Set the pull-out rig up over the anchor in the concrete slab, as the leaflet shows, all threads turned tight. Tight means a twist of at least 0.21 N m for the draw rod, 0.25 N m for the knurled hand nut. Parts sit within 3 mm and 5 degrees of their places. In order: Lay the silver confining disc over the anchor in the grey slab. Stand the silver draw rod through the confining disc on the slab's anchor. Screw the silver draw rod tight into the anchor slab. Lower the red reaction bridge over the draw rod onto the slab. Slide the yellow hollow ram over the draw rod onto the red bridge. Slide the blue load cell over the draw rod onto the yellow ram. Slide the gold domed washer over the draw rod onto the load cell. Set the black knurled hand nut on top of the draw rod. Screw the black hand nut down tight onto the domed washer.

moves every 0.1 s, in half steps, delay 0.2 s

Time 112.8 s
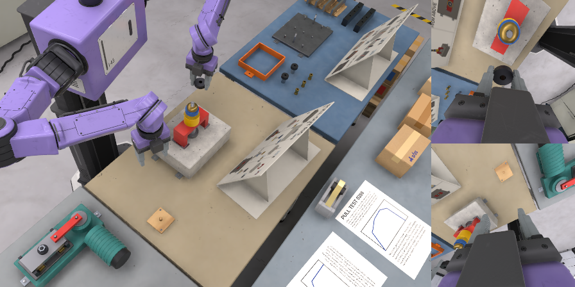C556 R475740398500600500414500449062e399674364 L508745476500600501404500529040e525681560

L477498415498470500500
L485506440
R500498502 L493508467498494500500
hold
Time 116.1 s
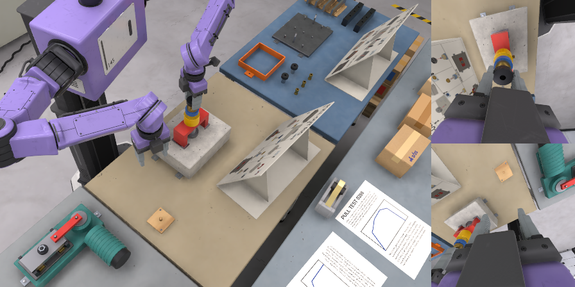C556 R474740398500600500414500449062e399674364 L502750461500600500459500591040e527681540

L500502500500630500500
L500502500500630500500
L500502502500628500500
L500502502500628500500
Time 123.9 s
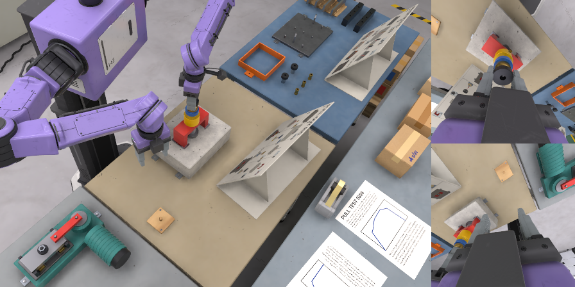C556 R475740398500600500414500449062e399674364 L503751461500600500527500596040e526677540

L500498502500626500500
L500498502500626498500
L500498502500626498500
L500498502500626498500
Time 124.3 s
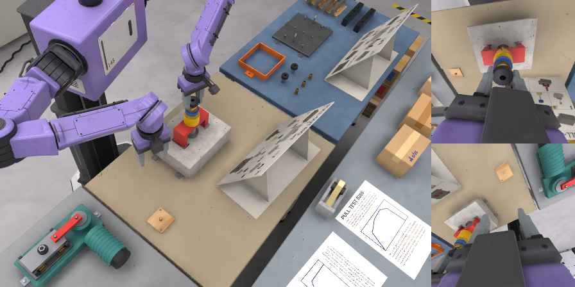C556 R475740398500600500414500449062e399674364 L503751461500600500588500548040e525674539

L500498502500626498500
L500498502500624498500
L500498502500624500500
L500498502500624500500
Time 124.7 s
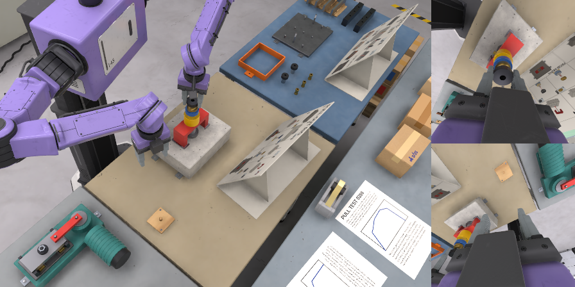C556 R475740398500600500414500449062e399674364 L502751461500600500595500470040e524672539

L500498502500626500500
L500498502500626500500
L500498500500626500500
L500498500500626500500
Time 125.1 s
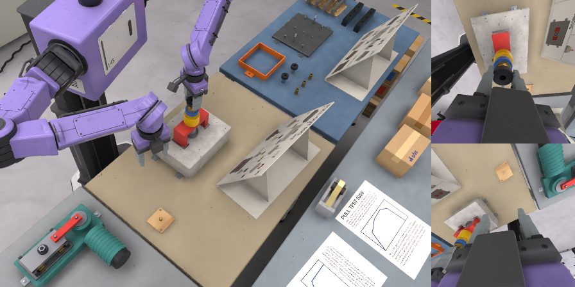C556 R475740398500600500414500449062e399674364 L502751461500600500545501411040e523670538

L500498500498626500500
L500498500500624500500
L500498500500612500500
L500498500500592500500
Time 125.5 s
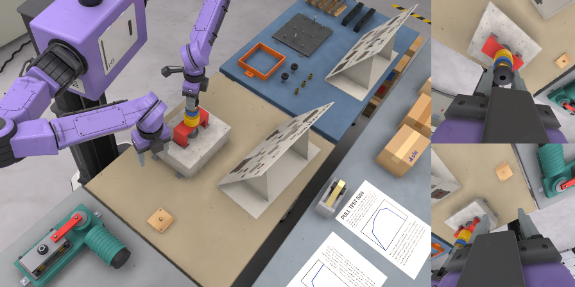C556 R475740398500600500414500449062e399674364 L502751461500600500466500406040e523668537

L500498500500562500500
L500496500500532500500
hold
hold
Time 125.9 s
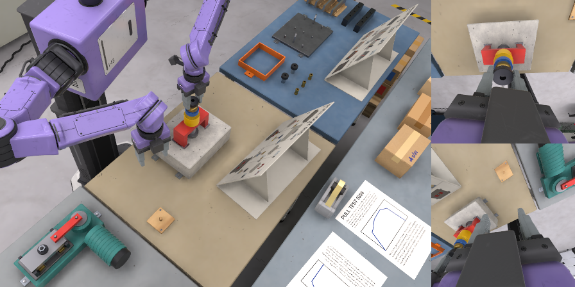C556 R475740398500600500414500449062e399674364 L502751461500600500418501442040e522667537

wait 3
L500494500
hold
hold
L500492500500500500513
hold
hold
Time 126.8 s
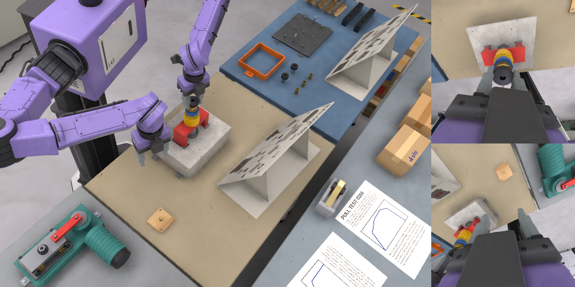C556 R475740398500600500414500449062e399674364 L503751461500600500416501446040e522667537

hold
L500502502500488500500
L500502502500466500500
L498502500500436500500
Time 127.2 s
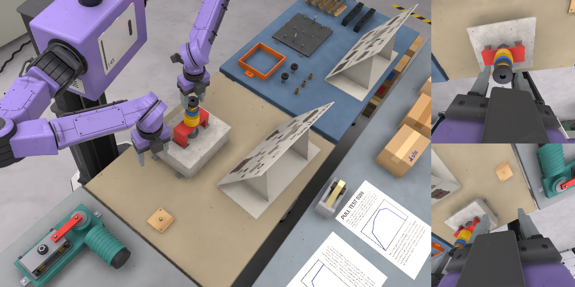C556 R475740398500600500414500449062e399674364 L503750461500600500416501446053e522667537

L498500500500406500500
L500500500500386500500
L500500500498378500500
L500500500498376500500
